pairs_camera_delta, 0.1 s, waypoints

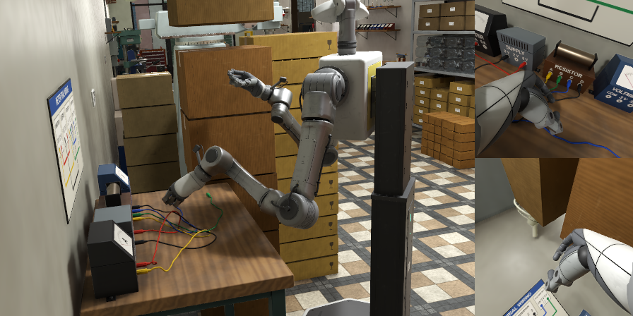R -23 -314 1877, -76 0 -65, -52 -60 60, 12, tips 16 31 122, 18 71 124, 7 47 80, -11 43 71. L -229 147 1708, -40 55 73, 66 -38 65, 11, tips 17 -32 122, 18 -70 124, 7 -47 80, -11 -43 71. Base. Camera 656, -6 -96 -27

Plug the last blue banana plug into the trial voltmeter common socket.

R: position x=+0 y=+0 z=+0 rotation rx=-0.1 ry=-0.1 rz=+0.1 grip=+1 thumb thumb_x=+0 thumb_y=+0 thumb_z=+0 index index_x=+0 index_y=+0 index_z=+0 middle middle_x=+0 middle_y=+0 middle_z=+0 ring ring_x=+0 ring_y=+0 ring_z=+1 | L: position x=-2 y=-11 z=+54 rotation rx=-1.1 ry=+5.7 rz=+2.1 grip=-1 thumb thumb_x=+0 thumb_y=+0 thumb_z=+0 index index_x=+0 index_y=+0 index_z=+0 middle middle_x=+0 middle_y=+0 middle_z=+0 ring ring_x=+0 ring_y=+0 ring_z=+0 | base forward=+0 left=+0 turn_left=+0.0
